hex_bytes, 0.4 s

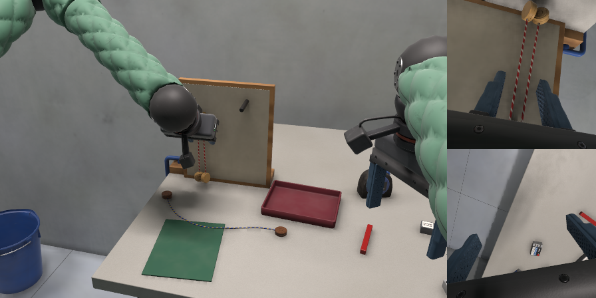R 242 362 485, 0 100 0, -37 0 93, 110. L -55 434 906, 19 65 74, -97 0 25, 41. Camera 565, 0 45 89, 100 1 0

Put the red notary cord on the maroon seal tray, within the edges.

8008028008008008000007FB806804800800800FD3
